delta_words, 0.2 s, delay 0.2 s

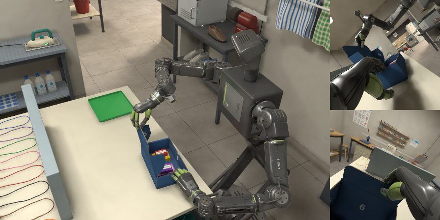R -122 906 1091, -23 91 -36, -87 -35 -34, 0, tips 16 40 124, 23 53 125, 4 52 125, -12 51 122, -27 54 109. L 76 1124 956, -34 71 61, 34 70 -63, 67, tips 15 -6 124, 21 -88 125, 4 -87 125, -13 -88 121, -27 -87 109. Base. Camera 1180, 0 60 80, 100 0 0

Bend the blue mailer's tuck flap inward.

R right 10 down 5 away 4 tipnear 6 tipleft 15 open 1t503530484i496484493m501493497r501495497l501497499 L right 2 down 13 away 1 tipnear 2 tipright 2 close 15t500500500i500501500m500525495r500500500l500500500
